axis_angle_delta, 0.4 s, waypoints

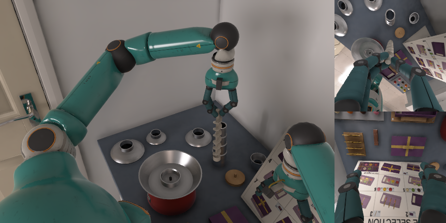R 493 -120 246, 0 0 -100, 0 100 0, 126, tips 0 -75 146, 12 74 147, -12 74 147. L 524 185 341, 0 0 -100, 66 -75 0, 2, tips 0 9 146, 12 -11 147, -12 -8 146. Base. Camera 48 -389 924, 37 70 -62, 86 -50 -5

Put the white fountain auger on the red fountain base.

right position: 0.0 0.0 0.0
left position: -15.2 4.1 0.2; rotation: 0.01 0.03 1.00 19.7; gripper: 0.0; thumb: 0.0 -0.5 -0.2; index: 0.0 0.5 -0.2; middle: 0.0 0.3 -0.1
base: 0.0 0.0 0.0
